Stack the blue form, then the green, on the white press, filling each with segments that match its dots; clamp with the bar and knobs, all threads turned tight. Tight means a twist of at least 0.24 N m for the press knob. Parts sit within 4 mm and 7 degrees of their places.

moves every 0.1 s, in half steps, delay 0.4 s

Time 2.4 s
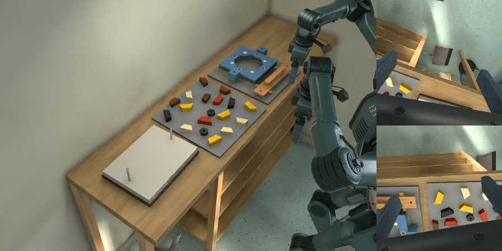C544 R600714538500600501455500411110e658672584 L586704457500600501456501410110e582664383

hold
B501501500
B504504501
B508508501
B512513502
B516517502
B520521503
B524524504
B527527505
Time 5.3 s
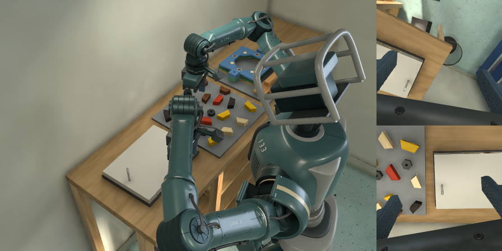C544 R505714498500600501461501408110e559672548 L497705416500600501463501407110e499664342

B504503501
hold
hold
hold
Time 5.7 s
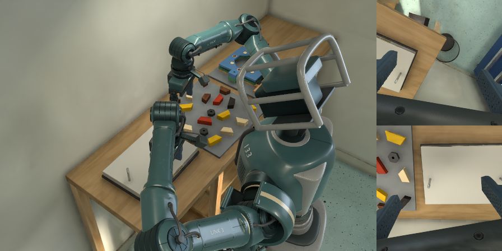C544 R495714493500600501462501407110e549672544 L488705411500600501464501407110e490664337

hold
hold
R507504510500504500460 L497502502500492500500
R515508521500508500460 L495502503502482499500
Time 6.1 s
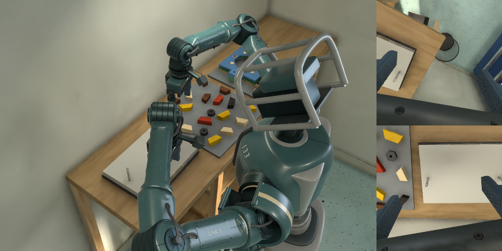C544 R494714493500600501462500407110e548672543 L487704411500600501464501407110e489664337

R529514543500516500460 L488504508502466499500
R544520562500524500460 L482508510502450496500
R558526581500532500465 L476510514502432496500e503490508
R568532596500538500500 L471512518502416496500e506486508
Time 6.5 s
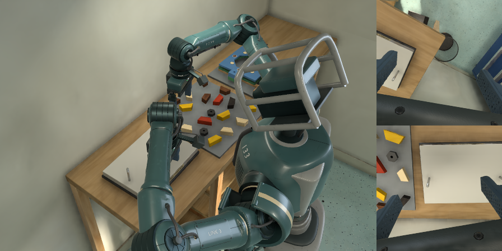C544 R495715494500600501461500408104e549672544 L487705411500600501467501405110e489664337

R572534601500540500500 L469514519503408493500e503486512
R573534603500540500500 L467516520502404492500e501488512
R573530603500540500500 L467514520502404492500e500486514
R573530603502542499500 L467514520502404492500e501486516
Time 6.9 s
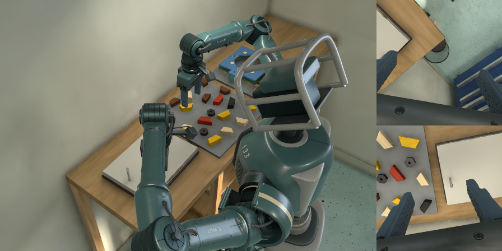C544 R505720508500600500444500417068e561677552 L482706413502600503508503400110e489663338

R573530603502544499500 L469514519499402491500e501486516
R574530605502544499500 L466514518498402489500e501486519
R575526606500544500500 L466512518499402488500e491500516
R575526606500544500500 L469514519499402488500e489502515
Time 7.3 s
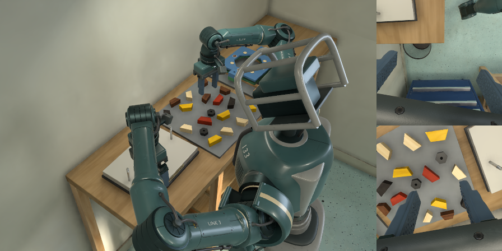C544 R521726530499600500422499438055e585689559 L475710417505600506570501429110e490660341

R574524605500544500500 L469514519498404487500e490500517
R573524607502544499500 L469514519495404486500e486504519
R573526607501544497500 L467514520494402485500
R573526607502546499500 L466514518495402482500e484508518
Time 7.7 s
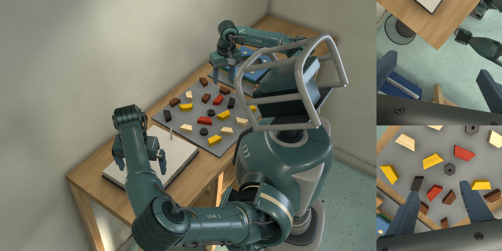C544 R537733552499600500406499466055e605701558 L468712421508599510600493493110e489658344

R573524607502546499500 L466514518495404482500e481512518
R573524607500544500500 L467516520493404483500e479516519
R572524606500544500500 L464516522492404481500e483510524
R572524606503544501500 L464514522492404481500e481512522
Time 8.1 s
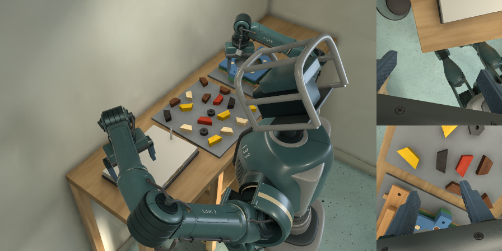C544 R552738574500600500400500498055e618710553 L462715425510599514578484560110e486659348

R571526607503542501500 L463514520491406480500e483512524
R568528604502540499500 L463516520491406480500e481516525
R565536599502534499500 L461518522490406478500e483512528
R555542588502526499500 L464514522491414480500e481518525
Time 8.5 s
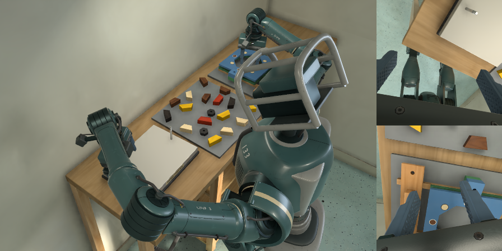C544 R568744596500600499405500531055e622713550 L454719429513598517518480596110e482661353

R546544575503518501500 L471512518492428481500
R537540562503512501500 L477512513494442485500
R524530542503506501500 L484508508495460489500
R509520523 L489504505495476493500
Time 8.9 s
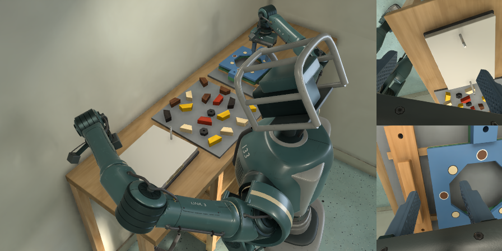C544 R583751617500600499417500555055e619711552 L446722434516597521450490586110e478664358

R501510509502500499500 L495502503499488498500
hold
hold
L499498498
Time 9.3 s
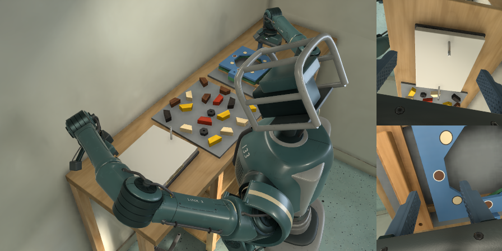C544 R591759628499600499421500562055e612707556 L442724436517596523421500562110e476666363

hold
hold
R498512494500502500500
R499528491
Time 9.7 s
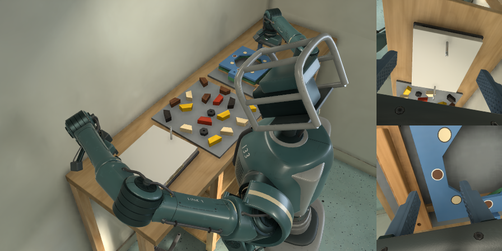C544 R591760628500600500421500562055e611706556 L441724437517596523419500559110e476666363

R500548490499502498500
R500558490499502498500
R500552493
R501538497
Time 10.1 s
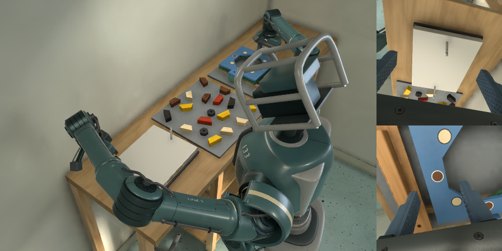C544 R590762627500600500422500562055e612707556 L441724437517596523419500559110e476666363

R500522500
R500508500500500500460
R497502499500500500460
R499500498500500500460
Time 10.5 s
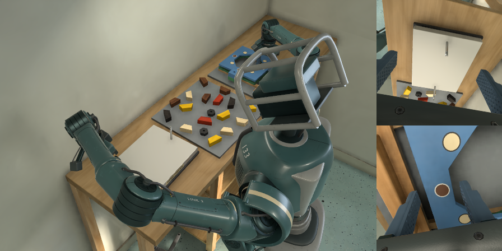C544 R591772626501600499422501563055e613708555 L441724437517596523419500559110e476666363

R500500500500500500460
R500500500500500500490
R500500500500500500490
R500500500500500500490
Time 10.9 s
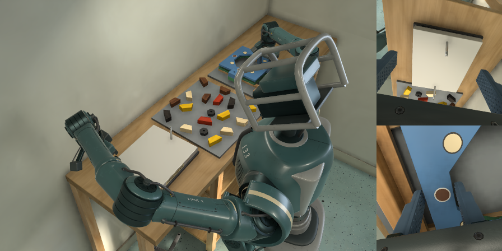C544 R590774626501600499422501563038e613708555 L441724437517596523419500559110e476666363

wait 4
R500486500
R500468500
R495442496
R491424487
R476430465e529518485
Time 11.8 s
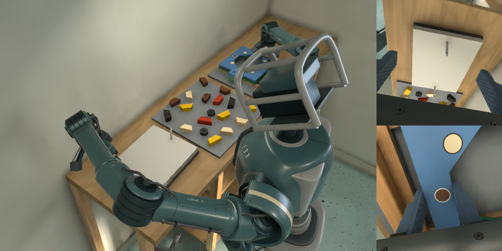C544 R591774626501600499422501563037e613708555 L441724437517596523419500559110e476666363

R462448444
R444468422500498500500
R434482407498496501500 L500500500
R430488400e528520481
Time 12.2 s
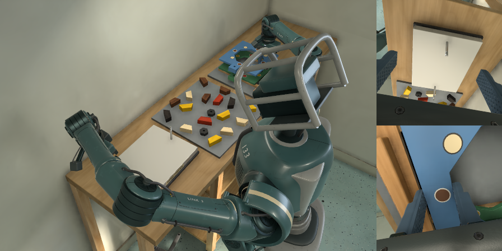C544 R590764624501600499423502563037e615708554 L441724437517596523419500559110e476666363

R430490400e518516488
R428492399499498503500e512510492
R427494397e505502497
R428494399498498501500e497498502
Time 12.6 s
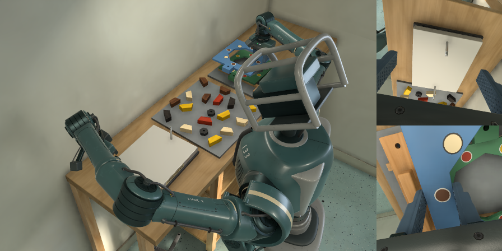C544 R579756609502600500422502562037e623712550 L441724437517596523419500559110e476666363

R428494399e487492509
R427496397498498501500e480488514
R426498398e467482520
R426500398498496501500e458480524
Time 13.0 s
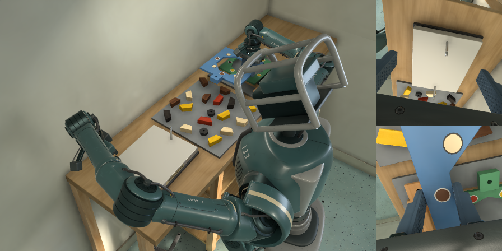C544 R564754589501600500421501562037e625715548 L441724437517596523419500559110e476666363

R427502397
R427502397
R427502397498498501500
R428500399
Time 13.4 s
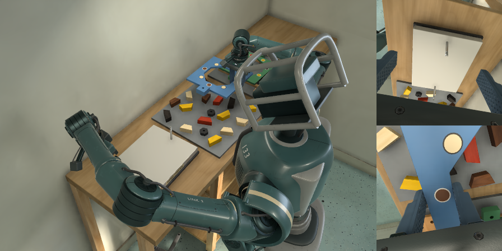C544 R550753568501600500421501561037e621712551 L441724437517596523419500559110e476666363

R428500399
R429500396499498503500
R426500395499496503500e385450506
R428500399e380452495
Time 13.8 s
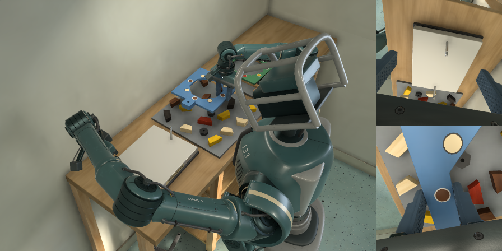C544 R535753547501600500420501560037e608705557 L441724437517596523419500559110e476666363

R428500399498498501500e374456482
R429502396e375464474
R428500399498498501500e376470461
R427500397e380474451
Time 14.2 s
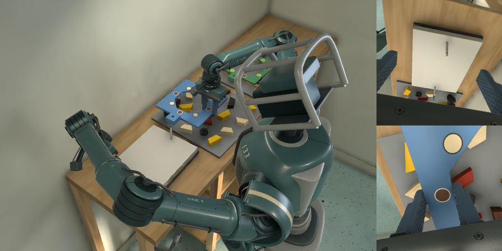C544 R520753526501600501419500558037e586695560 L441724437517596523419500559110e476666363

R428500399
R432500404499498503500
R435500409
R444502422
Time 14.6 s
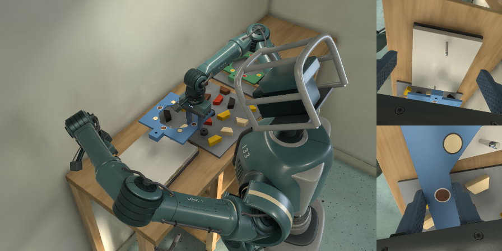C544 R505753505501600500418501557037e559687555 L441724437517596523419500559110e476666363

R453504435
R471506457
R486510480
R495506496
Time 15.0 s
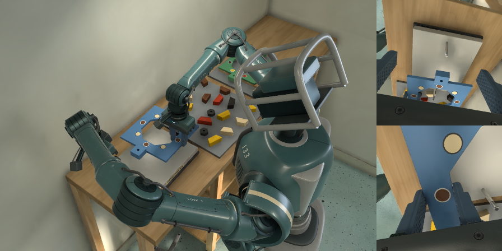C544 R491753485500600500417500556037e537684542 L441724437517596523419500559110e476666363

R498502501500500500500
hold
hold
R499502496501500502500
